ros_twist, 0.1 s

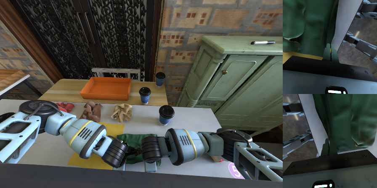R 267 -27 27, 0 -1 -100, 100 9 0, 2. L 245 102 26, 0 -2 -100, -100 -9 1, 2. Base. Head 3 45. Camera 162 4 629, 71 4 -71, 5 -100 0

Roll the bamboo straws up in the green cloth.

right_twist: {linear: {x: -0.001, y: 0.002, z: 0.012}, angular: {x: 0.00, y: 0.00, z: 0.00}}
right_gripper: {position: 0.004}
left_twist: {linear: {x: 0.004, y: 0.002, z: 0.014}, angular: {x: 0.00, y: 0.00, z: 0.00}}
left_gripper: {position: 0.000}
cmd_vel: {linear: {x: 0.000, y: 0.000}, angular: {z: 0.00}}
head: {pan: 0.00, tilt: 0.00}
